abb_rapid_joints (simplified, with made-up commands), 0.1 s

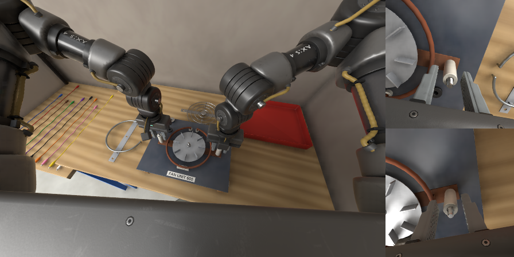R joints 108 10 -105 134 -69 4 43, 352 -89 124, -1 0 -100, -18 -98 0, 36. L joints 112 21 -115 131 -64 5 6, 398 155 124, 0 0 -100, 18 98 0, 36. Torso joints 748. Base. Head 3 55. Camera 124 4 582, 57 3 -82, 5 -100 0
T_ROB_R: MoveAbsJ [107.6,9.9,-105.3,134.0,-69.2,4.4,43.1], v10, fine, tool0;
T_ROB_R: g_MoveTo 35.7;
T_ROB_L: MoveAbsJ [112.2,20.9,-115.1,130.8,-64.0,5.3,6.0], v10, fine, tool0;
T_ROB_L: g_MoveTo 35.9;
Set_torso [747.8];
Set_base [0.0,0.0,0.0];
Set_head [3.0,55.1];

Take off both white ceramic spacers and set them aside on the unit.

T_ROB_R: MoveAbsJ [106.4,9.4,-106.1,134.1,-69.4,2.4,43.0], v80, fine, tool0;
T_ROB_L: MoveAbsJ [110.9,20.8,-115.6,130.6,-63.9,3.7,5.8], v80, fine, tool0;
